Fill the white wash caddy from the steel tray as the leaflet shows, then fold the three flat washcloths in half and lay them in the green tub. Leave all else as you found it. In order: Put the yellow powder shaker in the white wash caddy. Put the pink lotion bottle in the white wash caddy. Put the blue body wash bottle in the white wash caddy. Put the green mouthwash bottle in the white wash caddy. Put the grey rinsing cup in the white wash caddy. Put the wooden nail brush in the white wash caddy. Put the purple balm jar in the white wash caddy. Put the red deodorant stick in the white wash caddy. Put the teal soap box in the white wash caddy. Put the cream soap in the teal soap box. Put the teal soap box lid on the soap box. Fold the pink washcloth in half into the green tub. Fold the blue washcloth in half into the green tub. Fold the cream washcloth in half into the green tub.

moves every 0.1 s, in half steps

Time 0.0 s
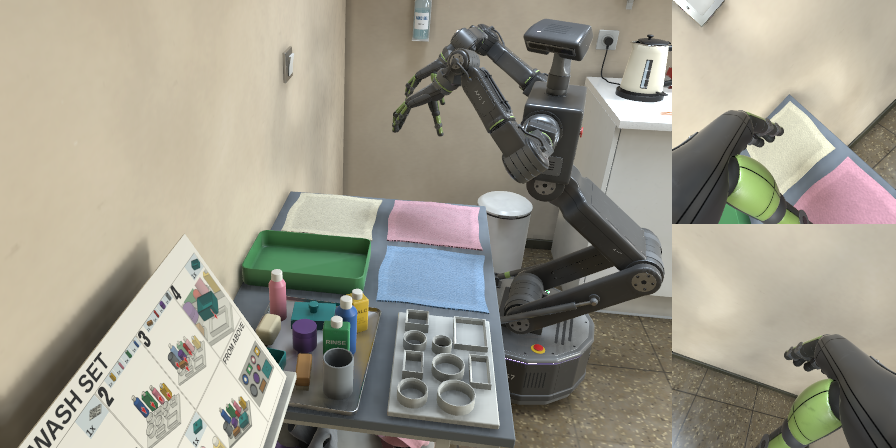C528 R575650748500600500407500537096t515488623i521606624m504606625r487607622l472604602e631612808 L557641651501600500593500463096t515512623i521394624m504394625r487393622l472396602e615640596

R501498501 L501498501
R501496501 L501494501
R501486501e499488499 L501486501e500490500
R501474501e499474499 L501474501e500478500
R501462501e499462499 L501462501e499466499
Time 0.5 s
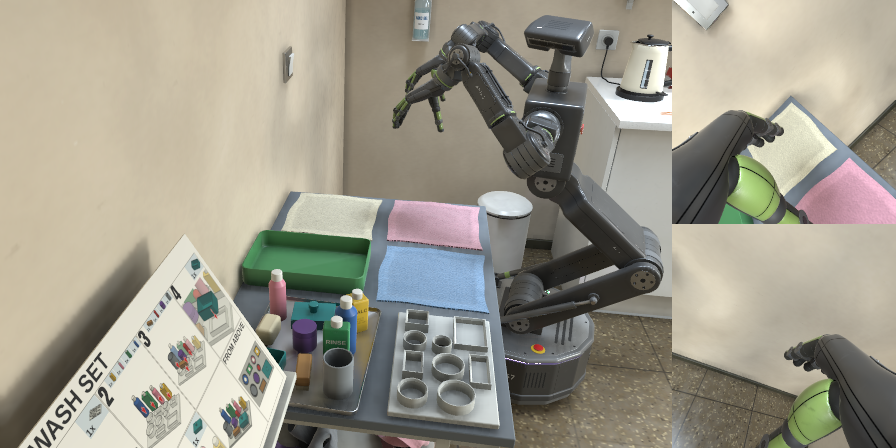C528 R575647748500600500407500537096t515488623i521606624m504606625r487607622l472604602e631609808 L557638651501600500593499463096t515512623i521394624m504394625r487393622l472396602e616637596

R501454501e500456497 L503452503e500458500
R501444501e501452496 L503442503e501446501
R503450503e500456497 L501448501e501452501
R503456503e499458499 L501456501e500460500
R501460501e499458499 L501460501e499464499
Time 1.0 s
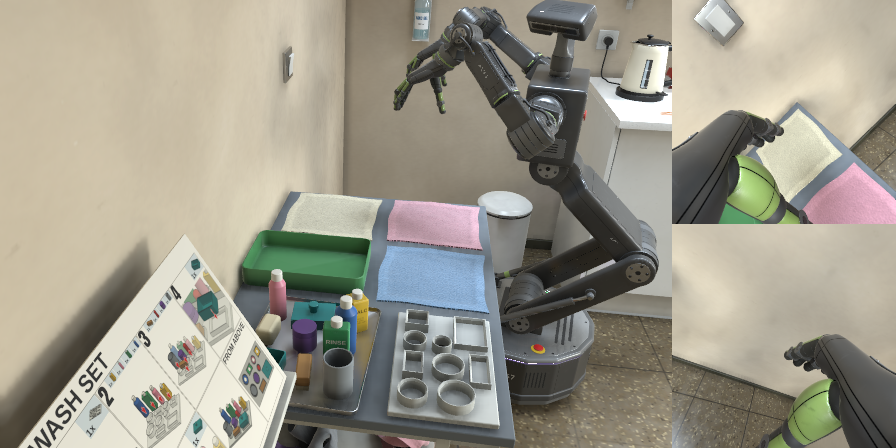C528 R575633748500600500407500537096t515488623i521606624m504606625r487607622l472604602e631598808 L557624651501600500593499463096t515512623i521394624m504394625r487393622l472396602e616624596

R501454501e500456497 L501454501e500458500
R501456501e500458497 L501456501e500460500
R503458503e499460499 L503456503e500462500
R503458503e499458499 L503456503e499462499
R501458501e499456499 L503458503e499462499
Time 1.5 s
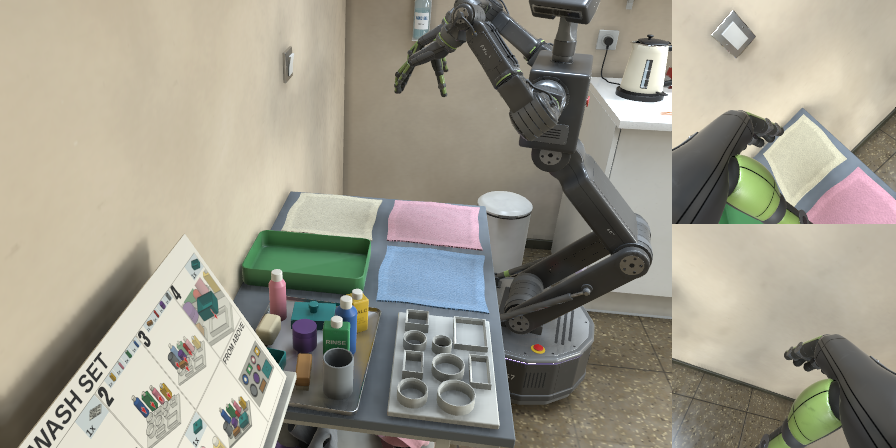C528 R575621748500600500407500537096t515488623i521606624m504606625r487607622l472604602e631586808 L557612651501600500593500463096t515512623i521394624m504394625r487393622l472396602e616613596

R501456501e499456499 L501458501e499462499
R503454500e499456499 L501452501e500458500
R504454501e499456499 L501452501e500458500
R504456501e499456499 L503454503e500460500
R503460503e499458499 L504460501e497466500
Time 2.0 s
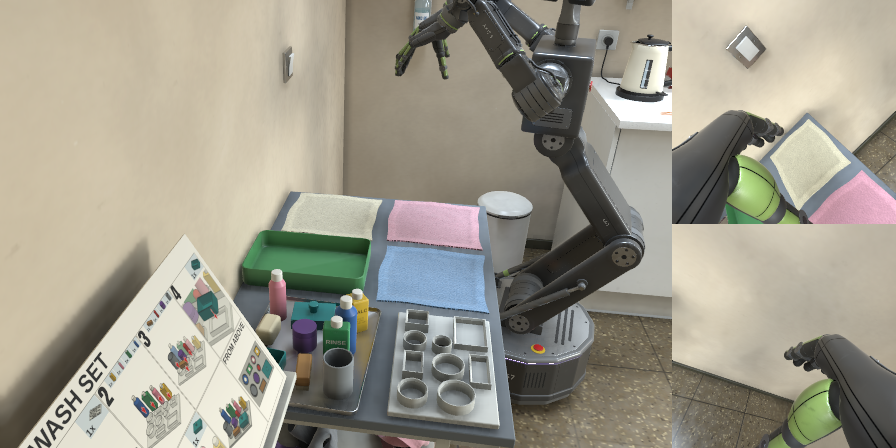C528 R575610748500600500407500537096t515488623i521606624m504606625r487607622l472604602e631574808 L557601651501600500593500463096t515512623i521394624m504394625r487393622l472396602e616601596

R501472501e497466500 L504472501e496478499
R501484501e497480500 L501484501
hold
hold
hold
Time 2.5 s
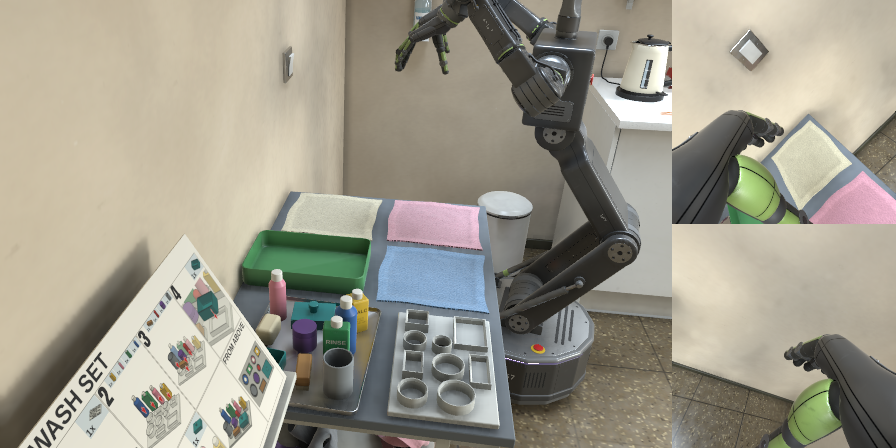C528 R575607748500600500407500537096t515488623i521606624m504606625r487607622l472604602e631570808 L557599651501600500593499463096t515512623i521394624m504394625r487393622l472396602e615598596

hold
hold
L504496501 B500501500
B499504501
B498509502
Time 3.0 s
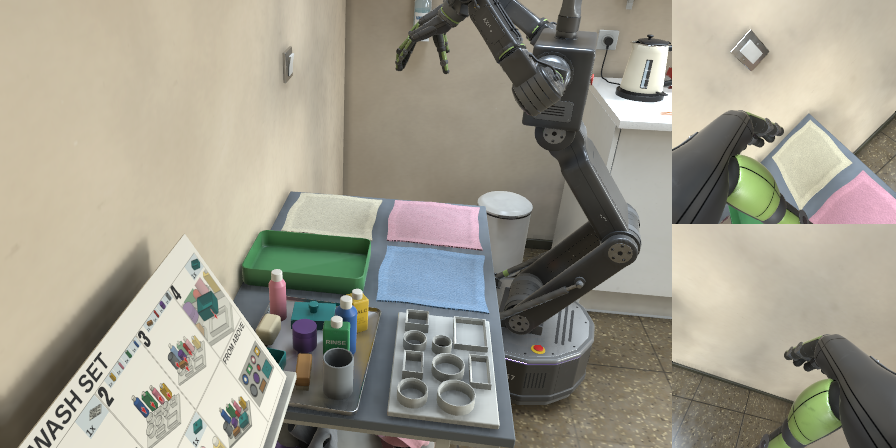C528 R575607747500600500407500537096t515488623i521606624m504606625r487607622l472604602e631570808 L557598651501600500593499463096t515512623i521394624m504394625r487393622l472396602e615598595

B498514502
B497519503
B496524504
B495528505
B494532506
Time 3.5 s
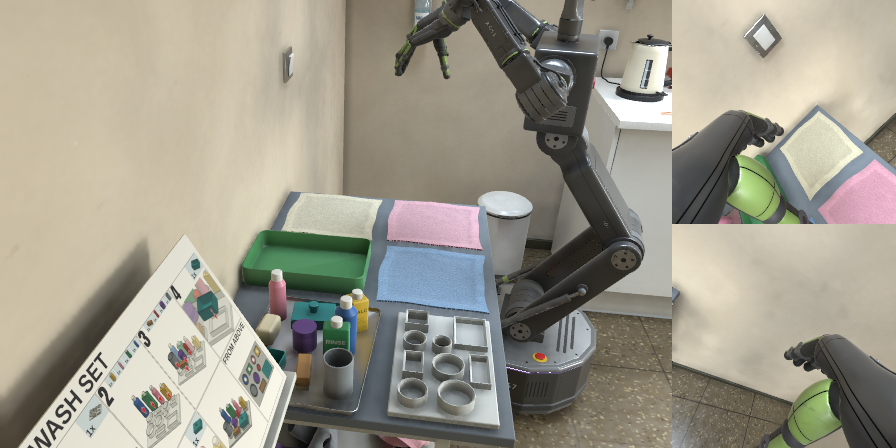C528 R572607733500600500406500535096t515488623i521606624m504606625r487607622l472604602e627569796 L555598636501600500594499465096t515512623i521394624m504394625r487393622l472396602e614598583

B493536506
B493540507
B493543508
B492546508
B491549508
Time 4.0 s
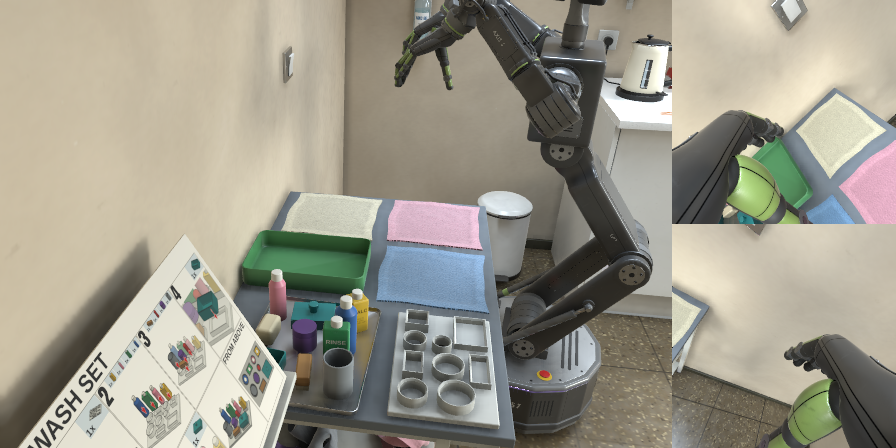C528 R566607708500600500405500533096t515488623i521606624m504606625r487607622l472604602e621569773 L553598610501600500594499467096t515512623i521394624m504394625r487393622l472396602e614598560

B490552509
B490555510
B490558510
B490559510
B489560511
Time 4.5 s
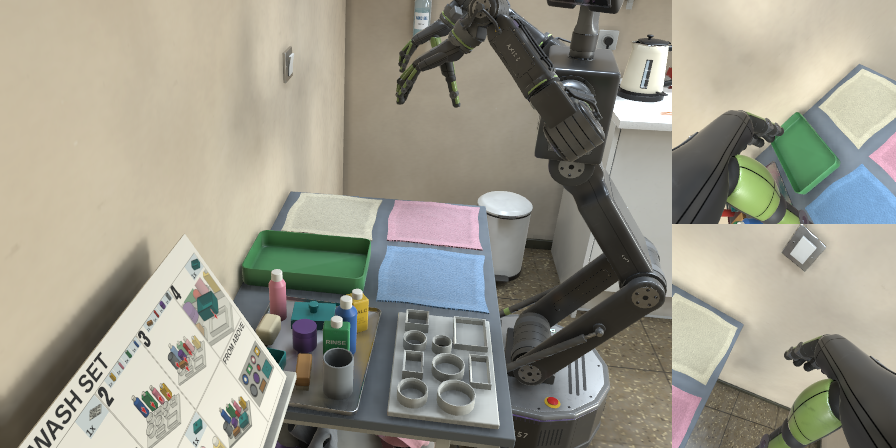C528 R561607673500600500404500529096t515488623i521606624m504606625r487607622l472604602e613569741 L551598575501600500596499471096t515512623i521394624m504394625r487393622l472396602e613598528

B489560511
B489562511
B489562511
B489562511
B489561511
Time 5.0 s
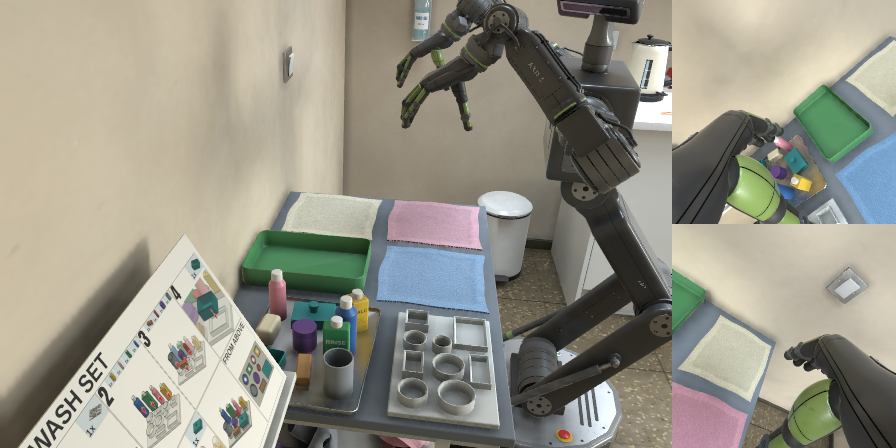C528 R556607635500600500403500525096t515488623i521606624m504606625r487607622l472604602e605570706 L550598537501600500597499475096t515512623i521394624m504394625r487393622l472396602e615598493

B489561511
B489560510
B489557510
B490556510
B490553509
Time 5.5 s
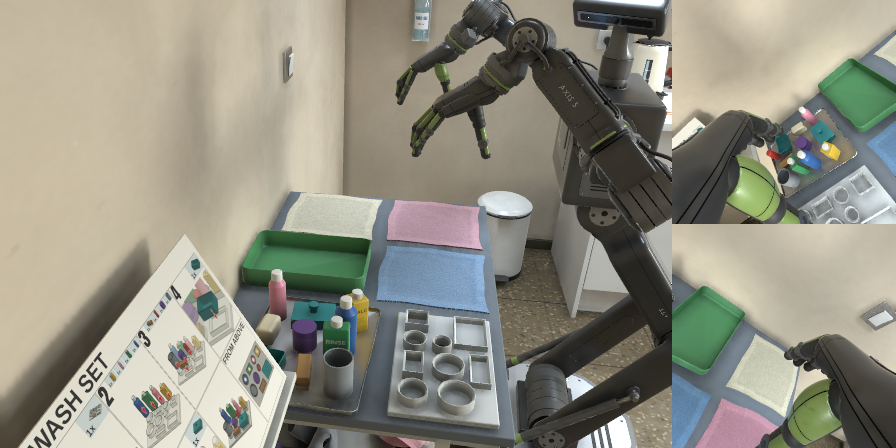C528 R553607599500600500402500521096t515488623i521606624m504606625r487607622l472604602e599570672 L551598501501600500598500479096t515512623i521394624m504394625r487393622l472396602e617597459

B491551509
B491548508
B492544508
B493541507
B494537507
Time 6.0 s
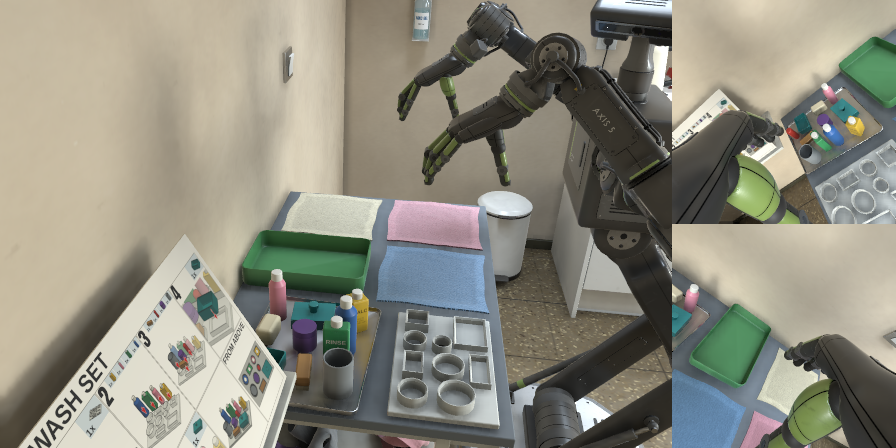C528 R552607574500600500402500519096t515488623i521606624m504606625r487607622l472604602e596570644 L553598475501600500598499481096t515512623i521394624m504394625r487393622l472396602e620597432

B494534506
B495530505
B496525504
B496520504
B497516503
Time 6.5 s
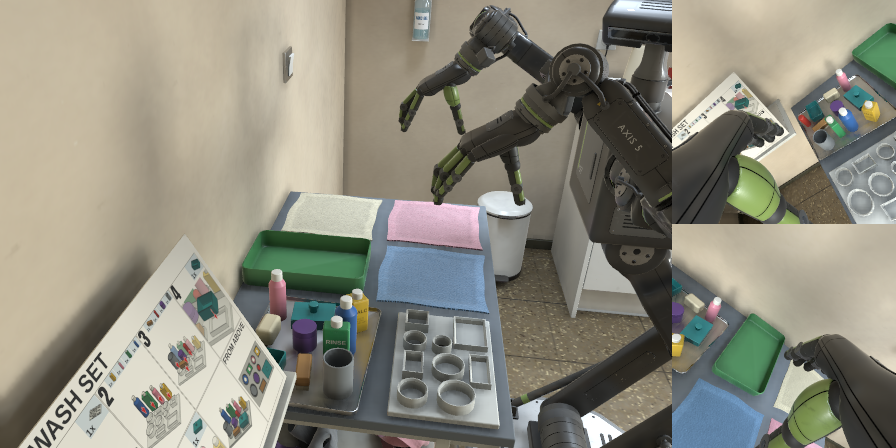C528 R551607555500600500401500517096t515488623i521606624m504606625r487607622l472604602e594570628 L554598457501600500599499483096t515512623i521394624m504394625r487393622l472396602e622597416

B498511502
B499506501
hold
hold
hold
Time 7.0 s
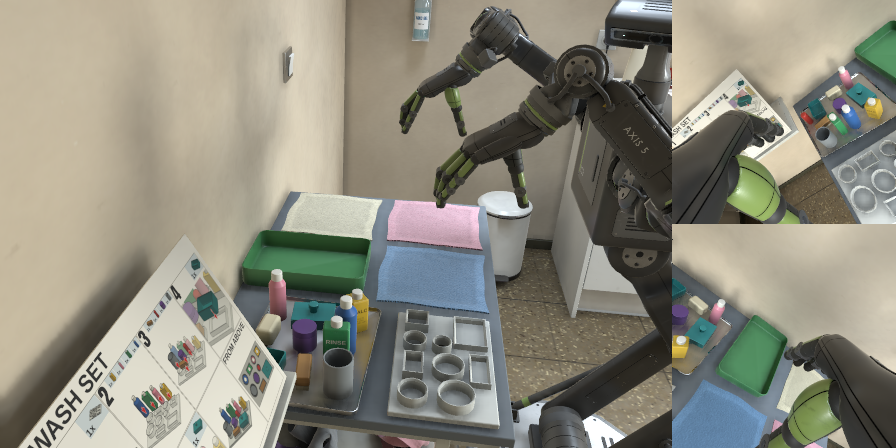C528 R551607553500600500401500516096t515488623i521606624m504606625r487607622l472604602e594570624 L554598455501600500599499483096t515512623i521394624m504394625r487393622l472396602e623597413

hold
Li501500500m501500500r500516501l500505502
Li502500500r500543492l502529507
Li502500500m502500500r502562465l506557491
Lr503547448l507557463
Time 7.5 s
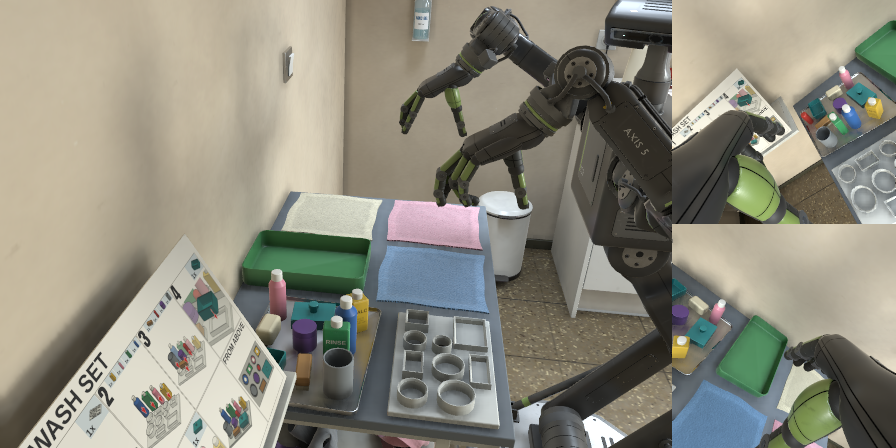C528 R551607553500600500401500516096t515488623i521606624m504606625r487607622l472604602e594570624 L554598455501600500599499483096t515512623i523395624m506394625r489451600l476444602e623598413

Ll504531455
Lr501503481l501507468
Ll500500490
Lt500497501i500504501m500504500r500499496l501500495
L502504507t500488501i500515501m500512500
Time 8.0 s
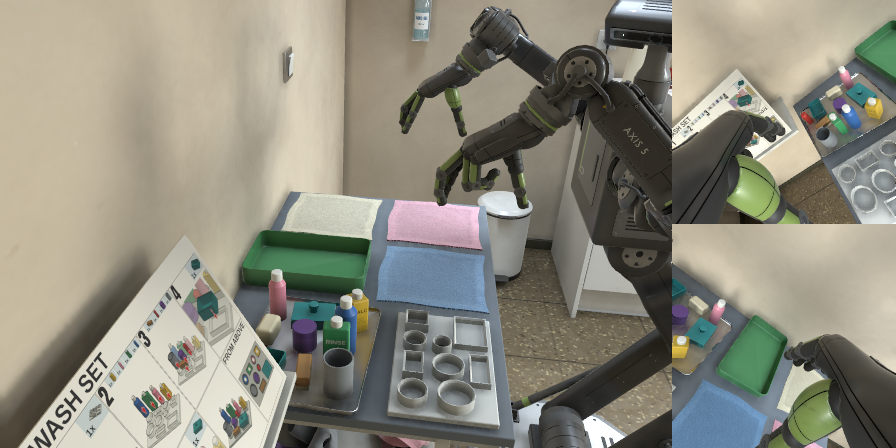C528 R551607553500600500401500516096t515488623i521606624m504606625r487607622l472604602e594570624 L554598455501600500599499483096t515510624i523398625m506396625r490460568l479461561e623598413

L499514513m500512500
L497526521t500488500i501510500m500512500
L494534527t500492501i500501500m500504500r500500499
L493542531t500497500i500501500m500502500
L491550536t500491500i500504500m500504500
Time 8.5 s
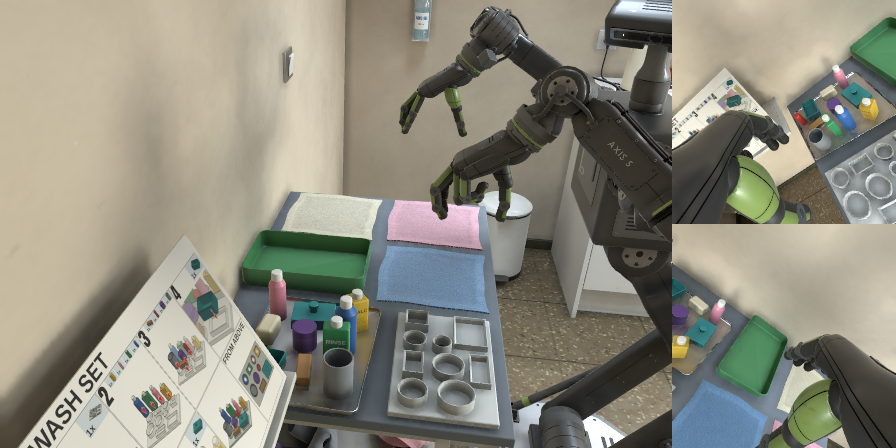C528 R551607553500600500401500516096t515488623i521606624m504606625r487607622l472604602e594570624 L552606460501600500599499483071t515496625i523410626m506409625r490460566l479461559e622600413

L492552539t500500499i500501500m500502500
L492552539
L493548534t500504500
L493542531500502503500
L495532526
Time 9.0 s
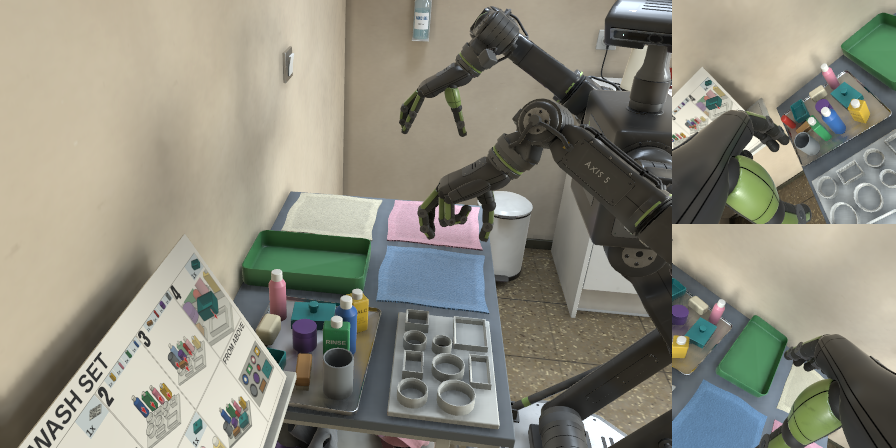C528 R551607553500600500401500516096t515488623i521606624m504606625r487607622l472604602e594570624 L549621470500600500598500483070t515496624i523411626m506411625r490460566l479461559e620602413

L498522520
L500512511
hold
hold
hold
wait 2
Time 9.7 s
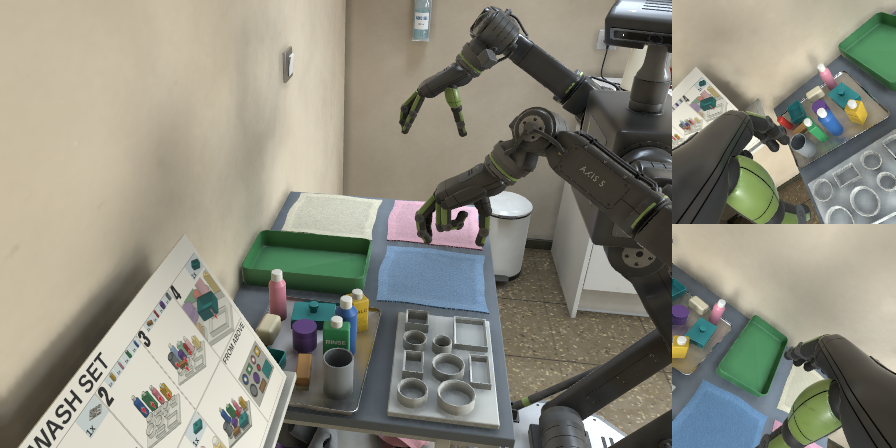C528 R551607553500600500401500516096t515488623i521606624m504606625r487607622l472604602e594570624 L549624472500600500598500483070t515496624i523411626m506411625r490460566l479461559e620602413

L503494503
hold
L503494503
hold
hold
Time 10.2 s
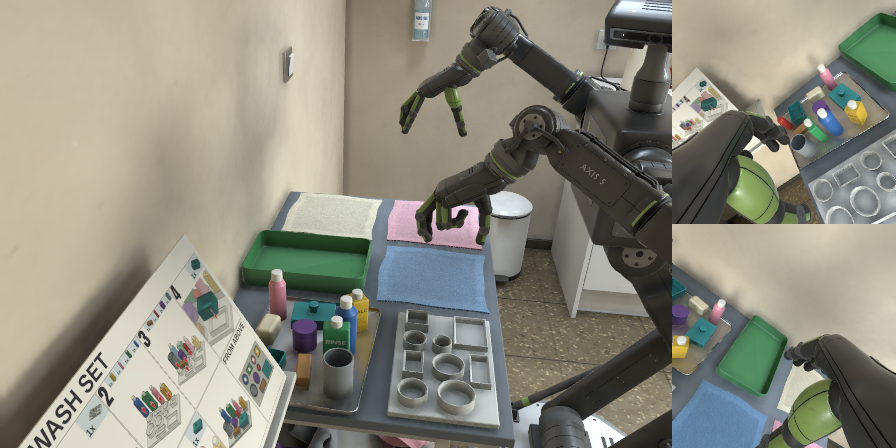C528 R551607553500600500401500516096t515488623i521606624m504606625r487607622l472604602e594570624 L549623472500600500598500483070t515496624i523411626m506411625r490460566l479461559e620601413

L500504511500502500500
L498512520500504500500
L496520531500508500500
L490524540500512500500
L489530547500514500500
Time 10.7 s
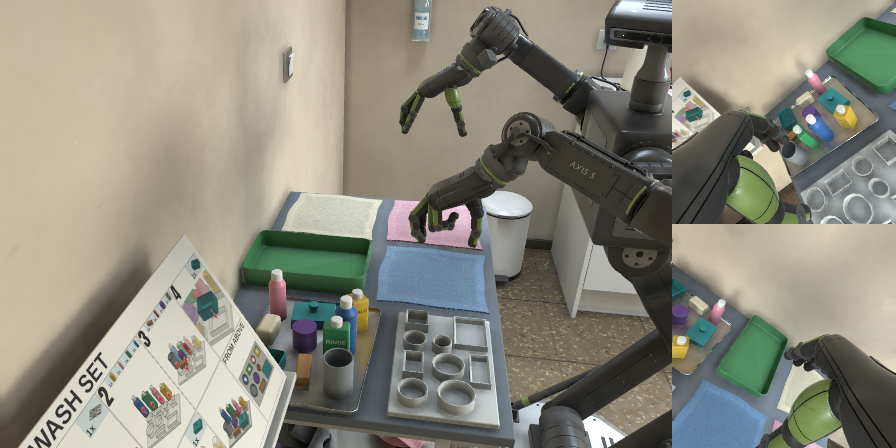C528 R551607553500600500401500516096t515488623i521606624m504606625r487607622l472604602e594570624 L547629479500600500597500476070t515496624i523411626m506411625r490460566l479461559e619594414

L488534551500514500500
L486536553501514499500e470456521
L485534552503514500500
L486532547501514501500
L489528541500512503500
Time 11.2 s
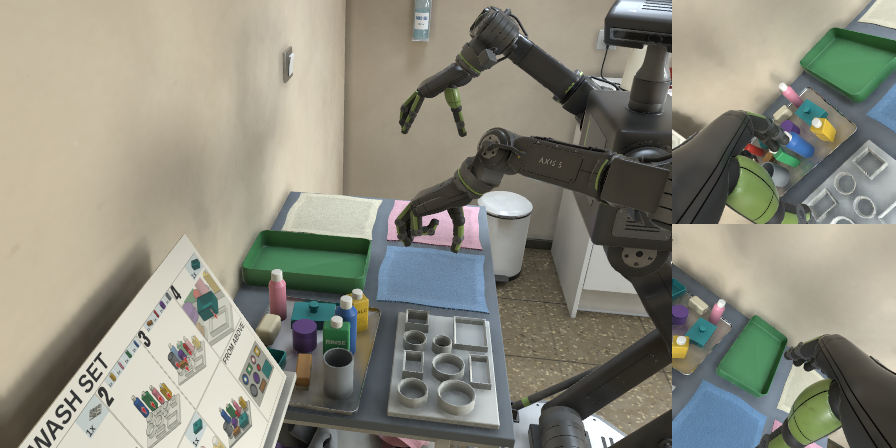C528 R551607553500600500401500516096t515488623i521606624m504606625r487607622l472604602e594569624 L543639492501600500593499463070t515496624i523411626m506411625r490460566l479461559e611582421

L493520534501508501500
L497514524501506501500
L499506513
L502500504500502500500
hold
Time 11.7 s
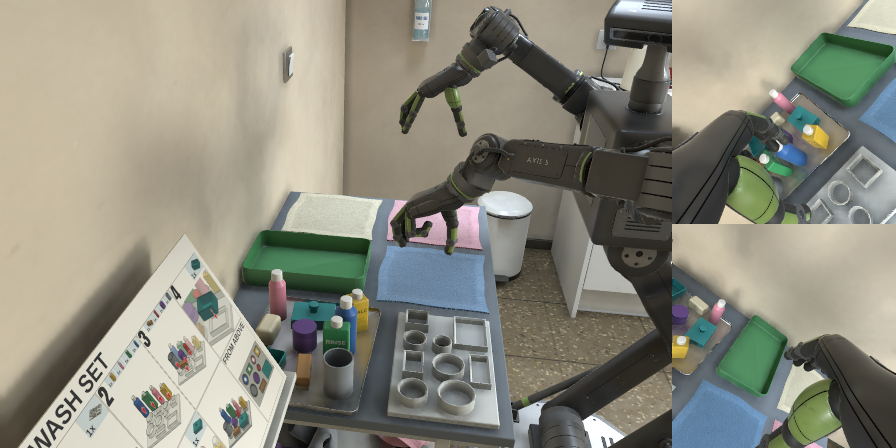C528 R551607553500600500401500516096t515488623i521606624m504606625r487607622l472604602e594569624 L541642496500600500591500459070t515496624i523411626m506411625r490460566l479461559e607578424

hold
L497502506500504500500
L489506509500510500500
L482512513500516500500
L475516518501520501500
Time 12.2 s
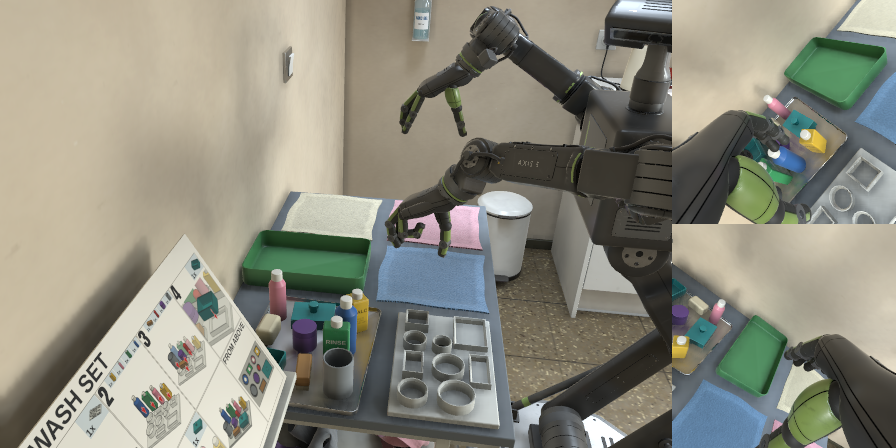C528 R551607553500600500401500516096t515488623i521606624m504606625r487607622l472604602e594569624 L538644498500600500587500451070t515496624i523411626m506411625r490460566l479461559e604578425

L470522521501524501500
L467524521499526501500
L465524520499528501500
L464524521501528501500
L465524523501528501500
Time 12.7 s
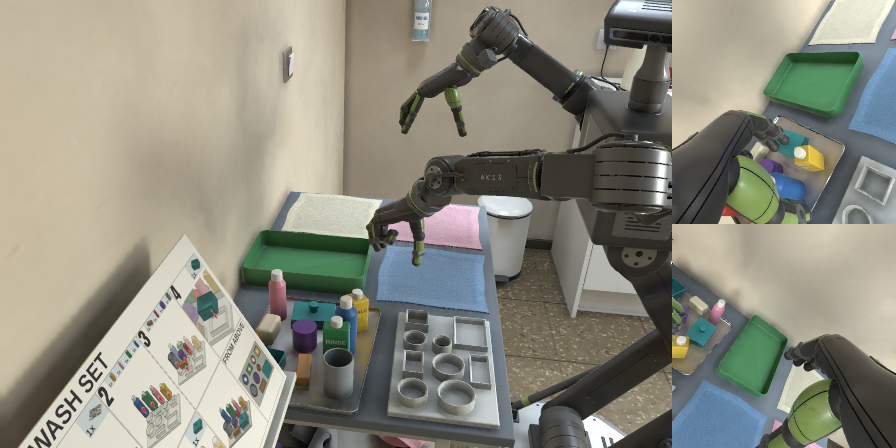C528 R551607553500600500401500516096t515488623i521606624m504606625r487607622l472604602e594569624 L528651503500600500573500431070t515496624i523411626m506411625r490460566l479461559e594579431

L467524521500528500500
L465524520500530500500
L465524520501528501500
L468522520500526503500
L472518518500524503500e466520525
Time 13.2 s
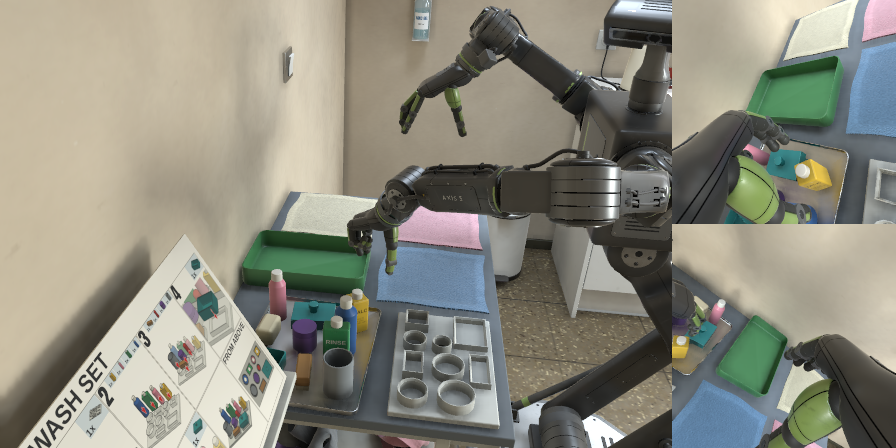C528 R551607553500600500401500516096t515488623i521606624m504606625r487607622l472604602e594569624 L519658509500600500553500415070t515496624i523411626m506411625r490460566l479461559e583587437

L481514515500518500500e474512522
L488508510500512500500e481508518
L495504506e490504510
hold
hold
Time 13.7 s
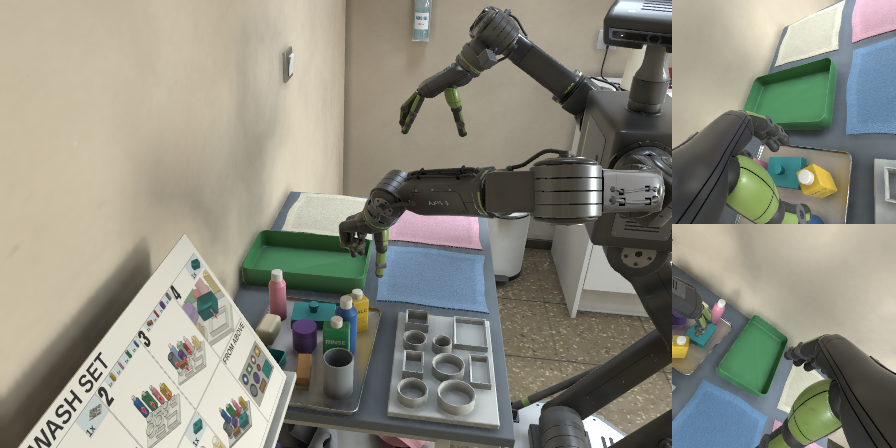C528 R551607553500600500401500516096t515488623i521606624m504606625r487607622l472604602e594569624 L516660511501600500546500411070t515496624i523411626m506411625r490460566l479461559e579588441

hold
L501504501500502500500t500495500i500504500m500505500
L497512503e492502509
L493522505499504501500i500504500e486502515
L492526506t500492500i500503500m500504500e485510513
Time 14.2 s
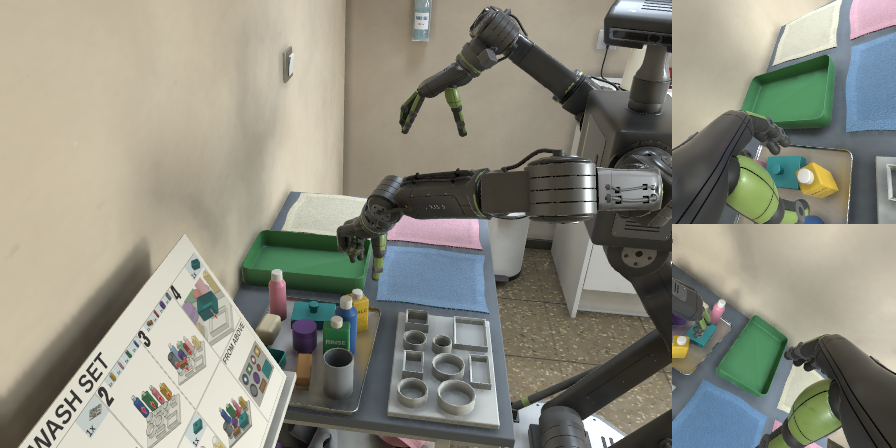C528 R551607553500600500401500516096t515488623i521606624m504606625r487607622l472604602e594569624 L515664511500600500544500410060t515491624i523415626m506416625r490460566l479461559e578588442

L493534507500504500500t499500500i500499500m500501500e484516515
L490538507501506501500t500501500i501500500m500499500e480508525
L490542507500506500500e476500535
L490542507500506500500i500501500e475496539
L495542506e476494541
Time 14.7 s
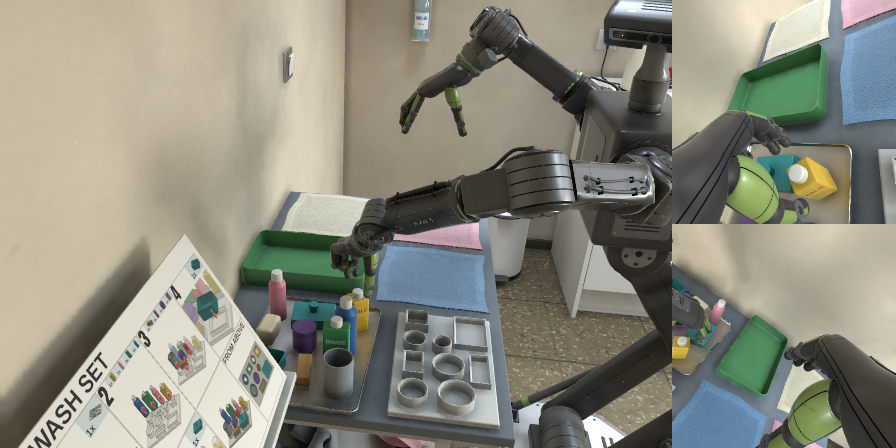C528 R551607553500600500401500516096t515488623i521606624m504606625r487607622l472604602e594569624 L512675512500600500540500408060t515490625i524416626m506416625r490460566l479461559e572590450

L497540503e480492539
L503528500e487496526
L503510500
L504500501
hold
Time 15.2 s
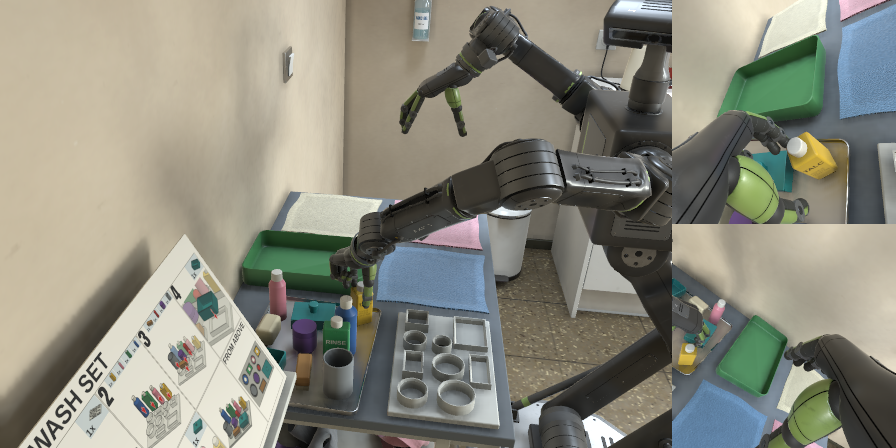C528 R552607553500600500401500516096t515488623i521606624m504606625r487607622l472604602e594569624 L511680512500600500539500408060t515490625i524416626m506416625r490460566l479461559e570588455

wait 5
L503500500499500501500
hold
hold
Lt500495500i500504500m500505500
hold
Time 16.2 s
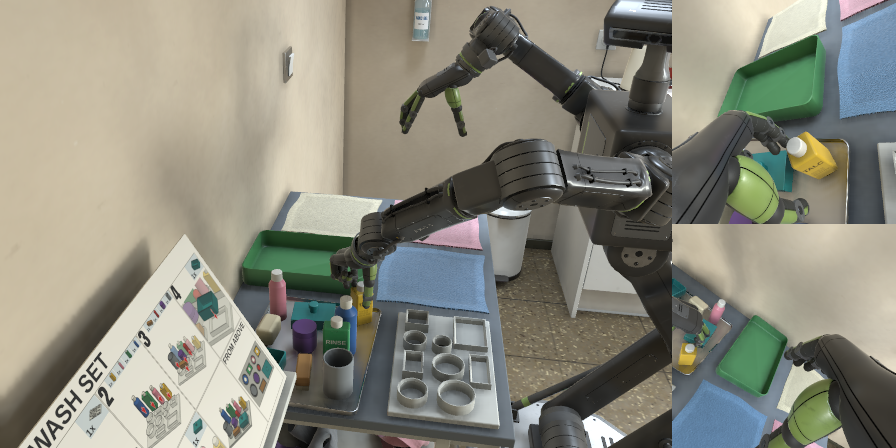C528 R552607553500600500401500516096t515488623i521606624m504606625r487607622l472604602e594569624 L511680512499600500540500408060t515490625i524416626m506416625r490460566l479461559e570588455

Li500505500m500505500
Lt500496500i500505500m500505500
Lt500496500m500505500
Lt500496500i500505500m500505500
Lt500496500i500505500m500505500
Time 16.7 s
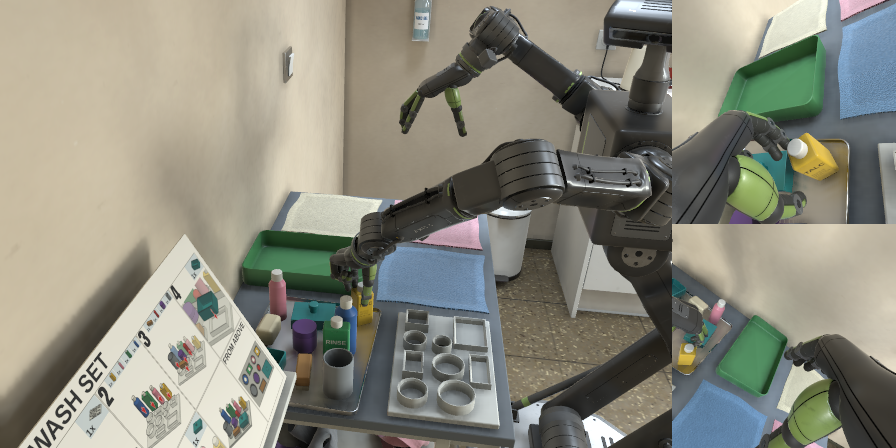C528 R551607553500600500401500516096t515488623i521606624m504606625r487607622l472604602e594569624 L511680512499600500540501408045t515483625i524419626m506425625r490460566l479461559e570588455

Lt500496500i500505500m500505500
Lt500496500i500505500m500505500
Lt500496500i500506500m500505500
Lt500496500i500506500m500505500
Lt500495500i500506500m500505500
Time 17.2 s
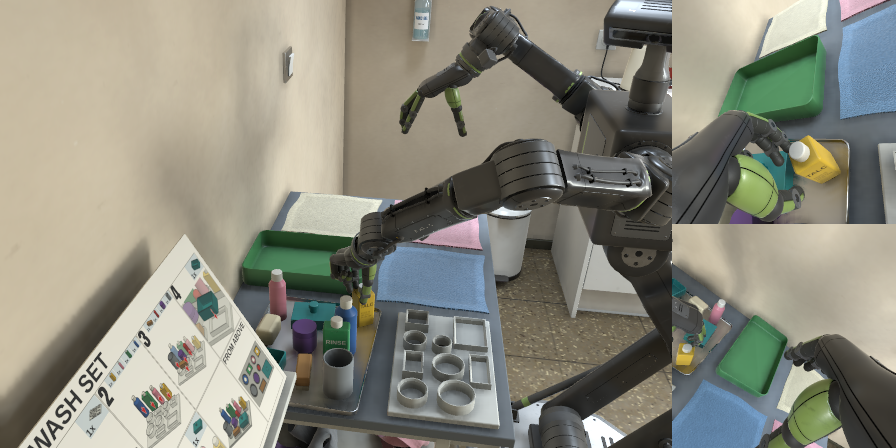C528 R551607553500600500401500516096t515488623i521606624m504606625r487607622l472604602e594569624 L511680512499600500540501408033t515477625i524425626m506433625r490460566l479461559e570588455

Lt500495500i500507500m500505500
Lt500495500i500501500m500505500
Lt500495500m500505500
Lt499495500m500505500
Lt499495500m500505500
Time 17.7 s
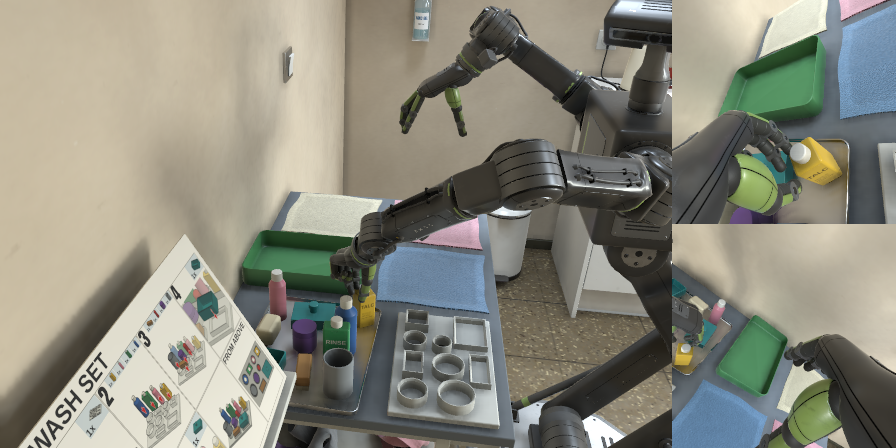C528 R551607553500600500401500516096t515488623i521606624m504606625r487607622l472604602e594569624 L511680512499600500540501408020t515469625i524427626m506441626r490460566l479461559e570588455

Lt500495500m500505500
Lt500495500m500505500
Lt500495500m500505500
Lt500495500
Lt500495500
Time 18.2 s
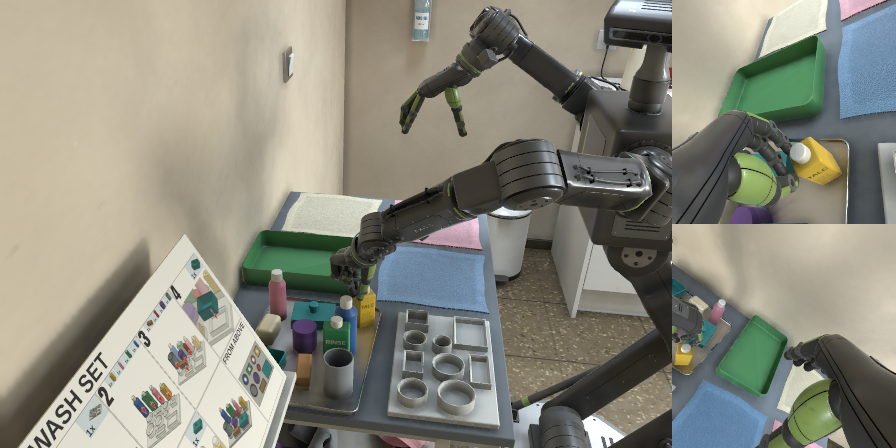C528 R551607553500600500401500516096t515488623i521606624m504606625r487607622l472604602e594569624 L511680512499600500540501408009t515462625i524427626m506449626r490460566l479461559e570588455

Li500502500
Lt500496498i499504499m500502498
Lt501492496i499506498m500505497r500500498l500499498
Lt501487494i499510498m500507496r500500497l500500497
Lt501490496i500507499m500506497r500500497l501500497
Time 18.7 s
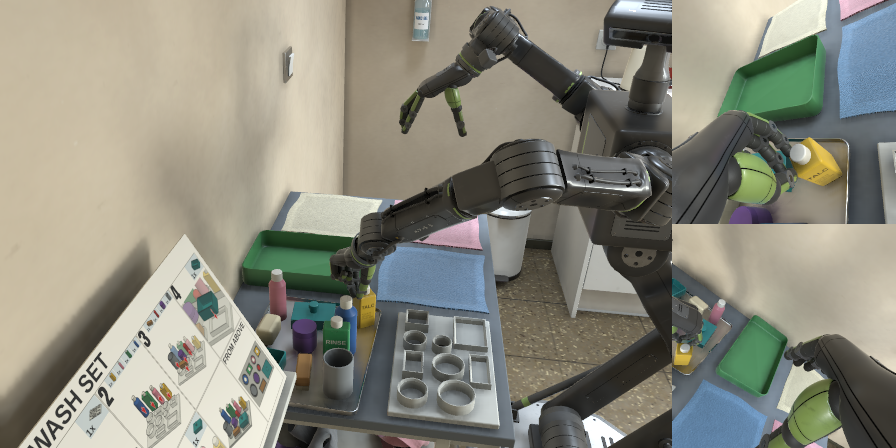C528 R551607553500600500401500516096t515488623i521606624m504606625r487607622l472604602e594569624 L511680512499600500540500408002t516457623i523430625m506450624r490460565l479461558e570588455

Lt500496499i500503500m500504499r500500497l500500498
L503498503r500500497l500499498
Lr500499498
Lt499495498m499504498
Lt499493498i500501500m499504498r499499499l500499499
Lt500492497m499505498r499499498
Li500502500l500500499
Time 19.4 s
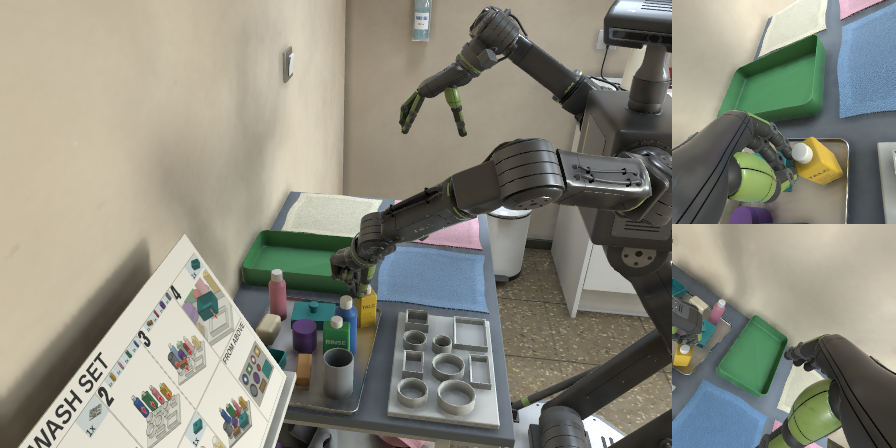C528 R551607553500600500401500516096t515488623i521606624m504606625r487607622l472604602e594569624 L511680512499600500540500408000t517456623i523434624m506451625r490459559l478459554e570588455

L501494501t499497498i500503500m500501498r500500501l501501501
L501488501500498500500t499505500i500504500m500494499r500501504l500500502
L500480500t498511501i500505501m500489500l501502504e504496496
L499472499500498500500e507494493
L499466499499496499500r500500502l501501503e508492491
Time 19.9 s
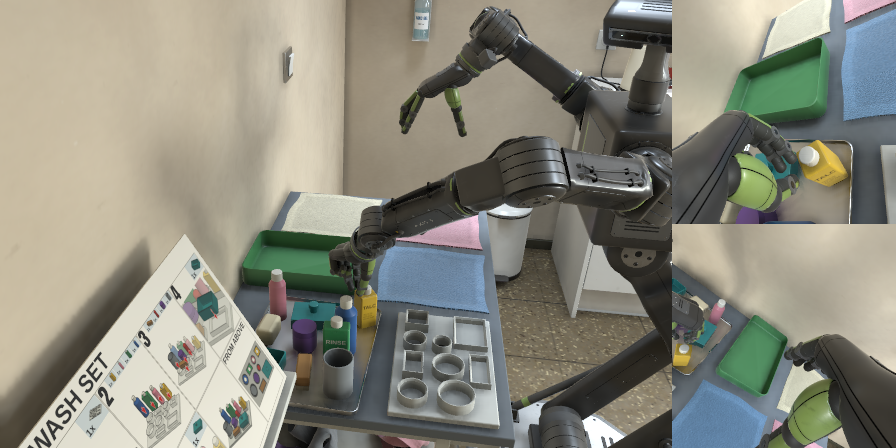C528 R551607553500600500401500516096t515488623i521606624m504606625r487607622l472604602e594569624 L511676512500600500541500409010t515465624i523439626m506441625r490460563l479461557e571587454

L500462497500496497500r500500502l500500502e510490490
L503456497501496499500r500500502e512486487
L504450498500496500500r500500502l500500501e515482487
L506446497499496501500e516482485
L507446498500496500500e518486484
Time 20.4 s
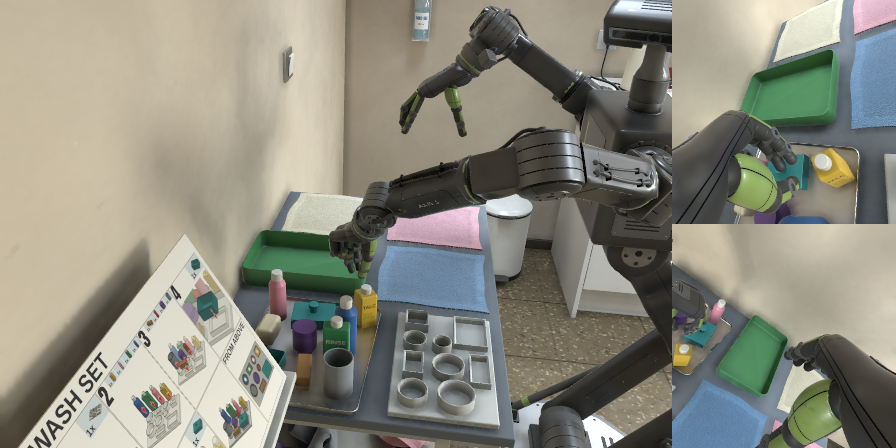C528 R551607553500600500401500516096t515488623i521606624m504606625r487607622l472604602e594569624 L511664511500600500545500411011t515466624i523440625m506440625r490460566l479461559e575582450

L507446498500496500500e516486485
L508446497500496500500e518484487
L507446498500496500500e516488485
L508450497500496500500e515492487
L506452497499496501500e514490491
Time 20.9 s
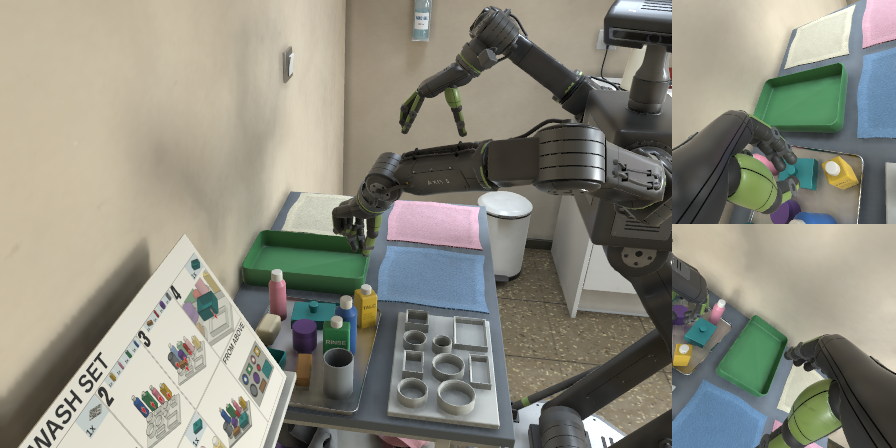C528 R551607553500600500401500516096t515488623i521606624m504606625r487607622l472604602e594569624 L513651509500600500548500412011t515466624i523440625m506440625r490460566l479461560e580579446

L504460498e511488497
L506466500500498500500
L506472500
L506478500499498499500
L503484500
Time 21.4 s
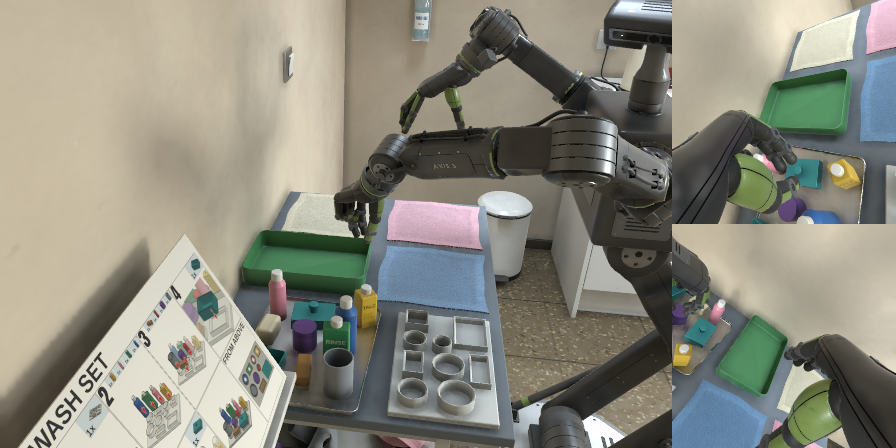C528 R551607553500600500401500516096t515488623i521606624m504606625r487607622l472604602e594570624 L513643509500600500550500413011t515466624i523440625m506440625r490460566l479461560e583575445

hold
L503496503
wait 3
L501496499500498500500
L503492491501496501500
L502490480501494501500
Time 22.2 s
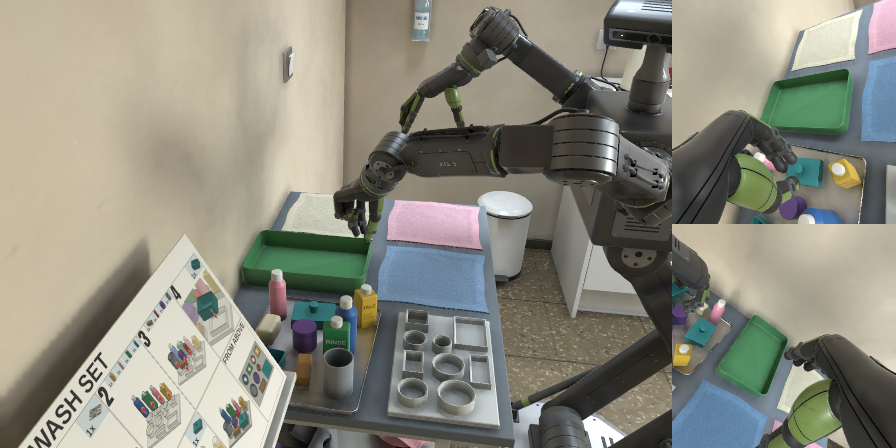C528 R551607553500600500401500516096t515488623i521606624m504606625r487607622l472604602e594570624 L513642508500600500551500414011t515466624i523440625m506440625r490460566l479461560e583575444

L500488470499492501500
L500482459499490501500
L501480449500486503500
L503478440501482501500e531494472
L505478433501480501500e537492472
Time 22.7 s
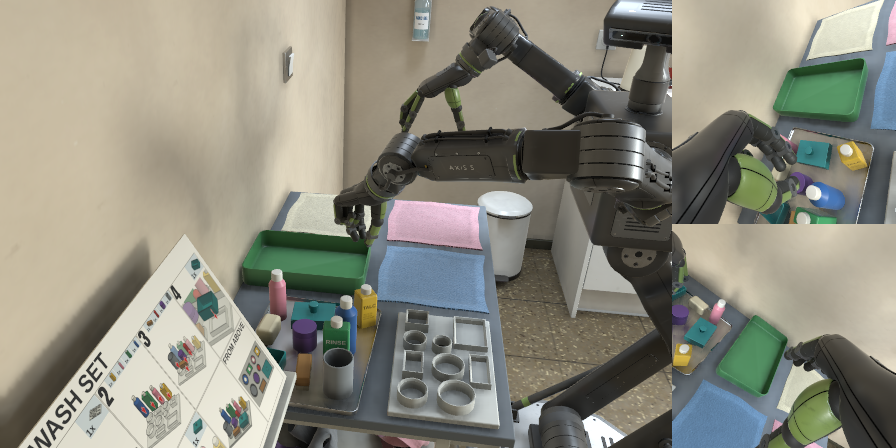C528 R551607553500600500401500516096t515488623i521606624m504606625r487607622l472604602e594569624 L513638495499600501561501421011t515466624i523440625m506440625r490460566l479461560e590574438

L507478428503478503500
L513480425506476503500
L517482423508476500500
L520486423510474498500e551516460
L524494427513474498500e552520461
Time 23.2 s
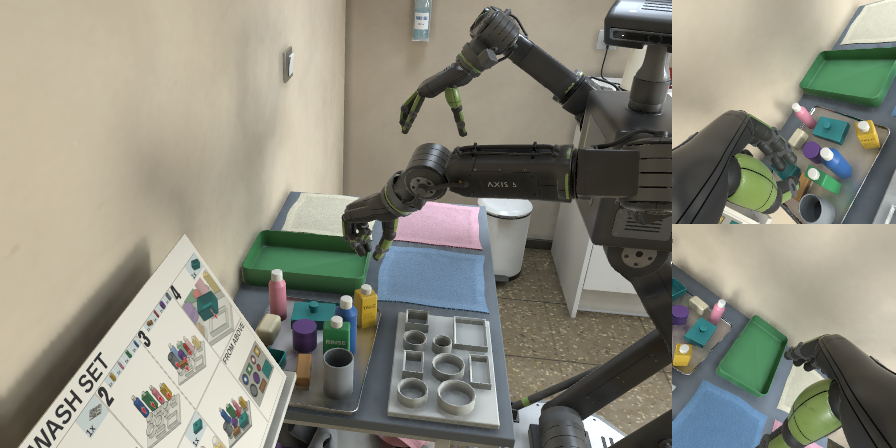C528 R552607553500600500401500516096t515488623i521606624m504606625r487607622l472604602e594569624 L515634475497600507577507437011t515466624i523440625m506440625r490460566l479461560e603577427

L527500435515474498500
L529506442517476497500
L528510455520478496500
L526516469523480496500
L523520484525484496500
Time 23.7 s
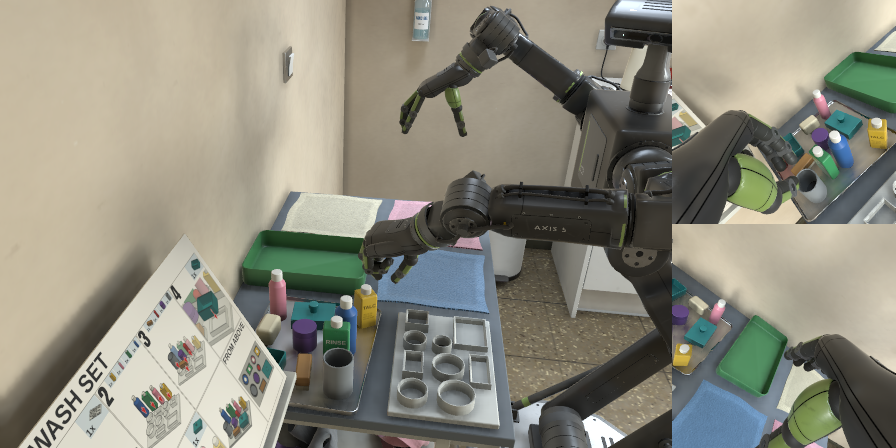C528 R552607553500600500401500516096t515488623i521606624m504606625r487607622l472604602e594569624 L522637460496597524589514457011t515466624i523440625m506440625r490460566l479461560e617589416

L521524501527488495500
L515526516527490495500e515576484
L510526531524496495500e504578490
L507526539520502496500e490578496
L504526539511508500500e485574502
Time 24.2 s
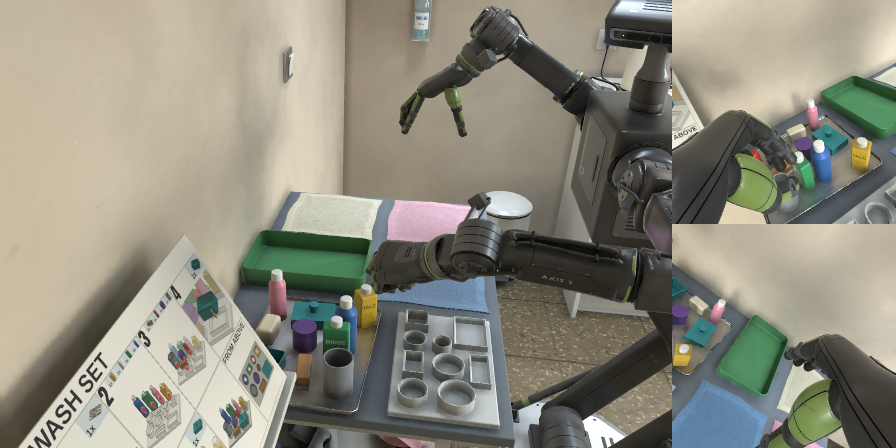C528 R551607553500600500401500516096t515488623i521606624m504606625r487607622l472604602e594570624 L525644466499589546592519466011t515466624i523440625m506440625r490460566l479461560e619609412

L500526541504514501500e478564507
L498522547499520501500e462556514
L495520553496522502500e457546517
L494514560494524503500e454536520
L493508564493526505500e446532526
